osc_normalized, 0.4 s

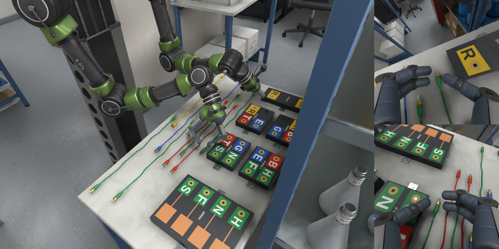R 541 -108 50, 13 -70 -70, -90 -37 20, 19, tips 0 -19 129, 12 17 130, -12 18 131. L 538 303 40, -2 73 -68, 89 -31 -35, 19, tips 0 18 129, 12 -17 130, -12 -18 131. Base. Camera 878 -567 689, -48 55 -69, 79 61 -7

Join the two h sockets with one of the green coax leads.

[-0.006, -0.001, -0.030, 0.011, 0.136, 0.053, 0.69, 0.000, 0.000, 0.000, 0.000, 0.000, 0.000, 0.000, 0.000, 0.000, 0.003, -0.049, -0.008, 0.001, 0.000, -0.017, 0.69, 0.000, 0.000, 0.000, 0.000, 0.000, 0.000, 0.000, 0.000, 0.000, 0.000, 0.000, 0.000]
